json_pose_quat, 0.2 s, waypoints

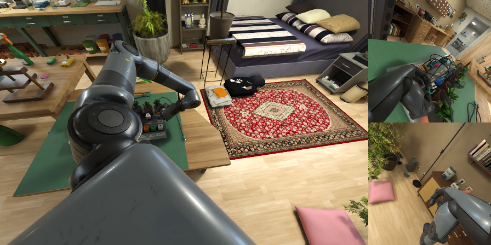R 391 -338 298, -1 0 -100, -20 -98 0, 28, tips 17 16 108, 27 77 109, 6 44 75, -13 40 67. L 338 484 90, -15 91 -38, 92 27 28, 0, tips 14 -36 106, 25 -56 109, 6 -45 63, -14 -43 57. Base. Head 43 54. Camera 103 50 623, 42 40 -81, 68 -73 0
{"right": {"position": [0.391, -0.338, 0.298], "rotation": [0.000, 0.995, -0.101, -0.005], "gripper": 0.028, "thumb": [0.017, 0.016, 0.108], "index": [0.027, 0.077, 0.109], "middle": [0.006, 0.044, 0.075], "ring": [-0.013, 0.040, 0.067]}, "left": {"position": [0.338, 0.484, 0.090], "rotation": [0.366, -0.435, -0.708, -0.420], "gripper": 0.000, "thumb": [0.014, -0.036, 0.106], "index": [0.025, -0.056, 0.109], "middle": [0.006, -0.045, 0.063], "ring": [-0.014, -0.043, 0.057]}, "base": [0.000, 0.000, 0.000], "head": [0.752, 0.951]}

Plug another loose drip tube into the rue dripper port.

{"right": {"index": [0.026, 0.077, 0.108]}, "left": {"gripper": 0.001, "thumb": [0.017, -0.043, 0.104], "index": [0.024, -0.049, 0.105], "middle": [0.006, -0.045, 0.064]}}
